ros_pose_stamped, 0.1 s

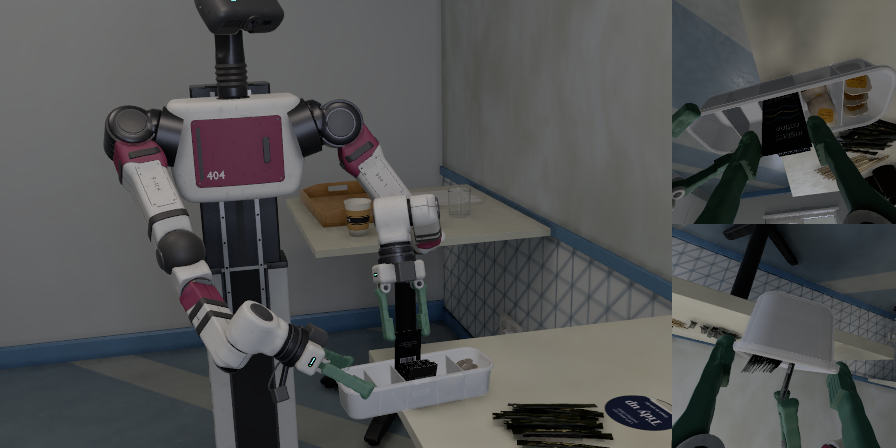R 453 154 64, -10 81 -57, -99 -12 0, 95. L 409 260 119, 34 2 -94, -11 99 -2, 49. Camera 1621 -69 640, -95 17 -25, 18 98 -4
right_pose: {position: {x: 0.4534, y: 0.1538, z: 0.0643}, orientation: {x: -0.664, y: 0.588, z: 0.345, w: 0.307}}
right_gripper: {position: 0.0946}
left_pose: {position: {x: 0.4090, y: 0.2600, z: 0.1191}, orientation: {x: -0.057, y: 0.983, z: 0.001, w: 0.175}}
left_gripper: {position: 0.0489}

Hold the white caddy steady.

right_pose: {position: {x: 0.4534, y: 0.1537, z: 0.0642}, orientation: {x: -0.664, y: 0.588, z: 0.344, w: 0.307}}
right_gripper: {position: 0.0888}
left_pose: {position: {x: 0.4056, y: 0.2591, z: 0.1009}, orientation: {x: -0.057, y: 0.983, z: 0.000, w: 0.175}}
left_gripper: {position: 0.0380}
